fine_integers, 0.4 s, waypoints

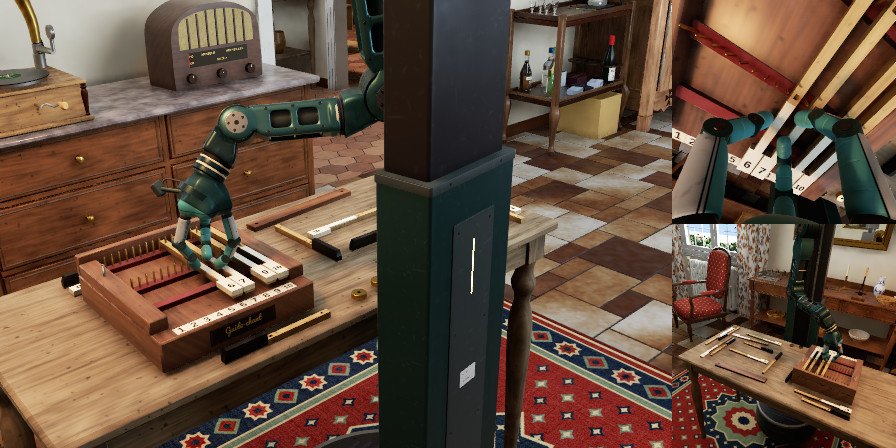R 227 234 100, 5 5 -100, -8 -100 -5, 29, tips 0 -23 152, 20 11 152, -19 11 152. Base. Camera -769 934 680, 64 -66 -40, -73 -68 -3
22653,23424,10033,-30901,1315,-711,2909,0,-2329,15226,1971,1138,15213,-1948,1125,15206,0,0,0

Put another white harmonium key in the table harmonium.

22756,23315,11476,-30976,1315,-604,2945,0,-2335,15222,1980,1154,15209,-2017,1160,15224,3,0,-3
